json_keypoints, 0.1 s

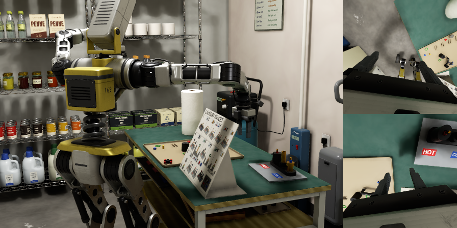R 400 -495 131, 3 -2 -100, -57 -82 0, 52. L 511 264 410, 0 0 -100, 2 -100 0, 110. Base. Camera -1358 -988 581, 88 43 -19, 44 -90 -2
{"right": {"points": [396.5, -491.8, 251.4, 420.7, -465.1, 131.5, 379.7, -524.1, 131.5]}, "left": {"points": [511.1, 263.7, 529.7, 512.7, 198.7, 409.6, 509.5, 328.7, 409.7]}, "base": [0.0, 0.0, 0.000]}

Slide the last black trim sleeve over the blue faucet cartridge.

{"right": {"points": [403.6, -440.7, 250.8, 428.7, -414.1, 131.0, 387.6, -473.0, 130.8]}, "left": {"points": [511.0, 264.0, 529.4, 512.6, 199.0, 409.4, 509.5, 328.9, 409.4]}, "base": [0.1, 0.0, 0.000]}
